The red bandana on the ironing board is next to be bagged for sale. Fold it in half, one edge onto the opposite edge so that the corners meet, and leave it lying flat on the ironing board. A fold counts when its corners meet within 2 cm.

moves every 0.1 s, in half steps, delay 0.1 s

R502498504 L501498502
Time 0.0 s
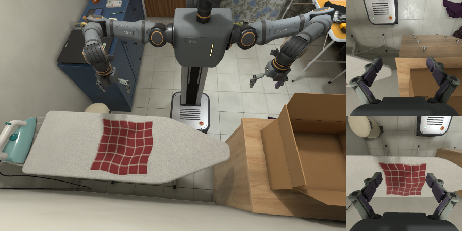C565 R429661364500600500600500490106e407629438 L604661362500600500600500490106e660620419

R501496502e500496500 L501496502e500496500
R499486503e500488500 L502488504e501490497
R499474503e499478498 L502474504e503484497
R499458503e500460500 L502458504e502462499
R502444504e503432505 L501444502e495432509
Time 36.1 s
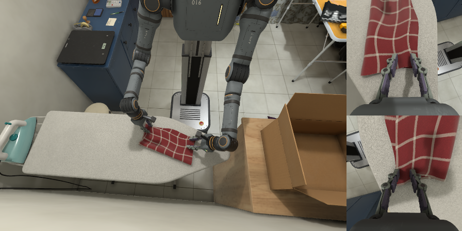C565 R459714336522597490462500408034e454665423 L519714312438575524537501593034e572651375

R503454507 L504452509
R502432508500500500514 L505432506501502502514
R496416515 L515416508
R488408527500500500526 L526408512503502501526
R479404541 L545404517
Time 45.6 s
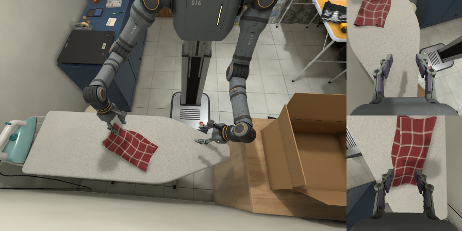C565 R433681328515597479463486408060e429648418 L528689315438574525538500593060e575656381

R610446557490482474500
R605454555491482476500
R578466541493486481500
hold
hold
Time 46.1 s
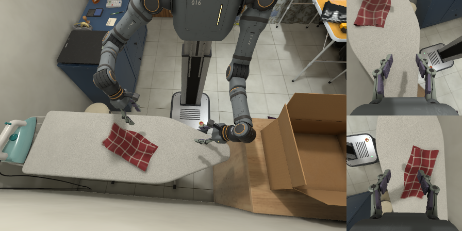C565 R450673336529593476470485406070e423643427 L528689315438574525538500593060e575656381

hold
hold
hold
hold
hold
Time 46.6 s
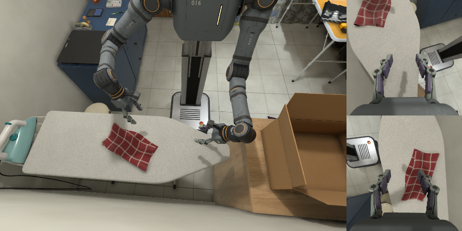C565 R451673336532592477471486405070e422642428 L528689315438574525538500593060e575656381

hold
hold
hold
hold
hold
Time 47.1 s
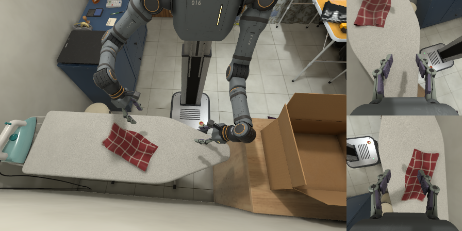C565 R451673336532592477471486405070e422642428 L528689315438574525538500593060e575656381

hold
hold
hold
hold
hold
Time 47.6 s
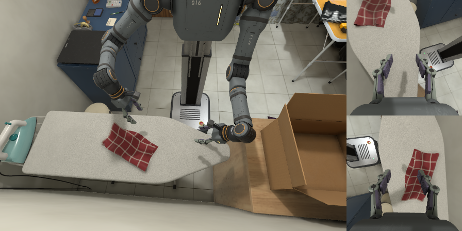C565 R451673336532592477471486405070e422642428 L528689315438574525538500593060e575656381

done
